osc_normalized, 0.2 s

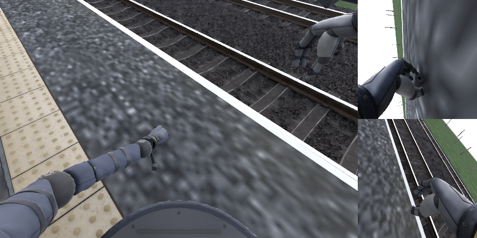R 485 -295 534, 0 0 -100, 100 -9 0, 36, tips 15 21 125, 23 72 125, 6 73 125, -10 40 66, -21 39 59. L 643 113 17, 62 34 -70, -48 88 0, 25, tips 15 -19 125, 15 -75 126, 6 -44 74, -10 -40 66, -22 -39 60. Base. Head 0 50. Camera 134 0 772, 64 0 -77, 0 -100 0

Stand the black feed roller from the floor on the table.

[0.000, 0.000, 0.000, 0.000, 0.000, 0.000, 0.24, 0.000, 0.000, 0.000, 0.000, 0.000, 0.000, 0.000, 0.000, 0.000, 0.000, 0.000, 0.000, 0.000, 0.000, 0.000, 0.000, 0.000, 0.000, 0.000, 0.000, 0.000, 0.51, 0.004, -0.020, 0.000, 0.001, 0.022, 0.000, 0.000, 0.000, 0.000, 0.000, 0.000, 0.000, 0.000, 0.000, 0.000, 0.000, 0.000, 0.000, 0.000, 0.000]
